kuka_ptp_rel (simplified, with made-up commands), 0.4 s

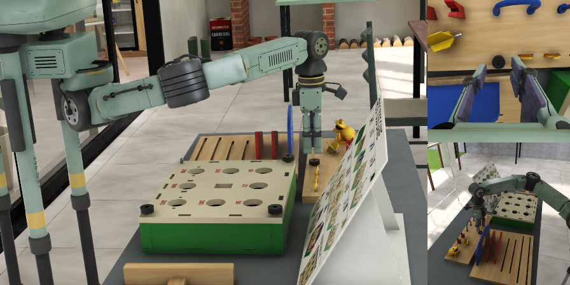R joints 39 105 -87 89 -75 93 52, 773 65 77, 0 0 -100, -2 -100 0, 42. Torso joints 564. Base. Camera 876 -1640 611, -20 94 -29, 98 18 -7

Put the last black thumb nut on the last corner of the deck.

PTP_REL {A1 -0.04, A2 -0.77, A3 -0.77, A4 0.36, A5 -0.71, A6 -0.60, A7 -1.31}
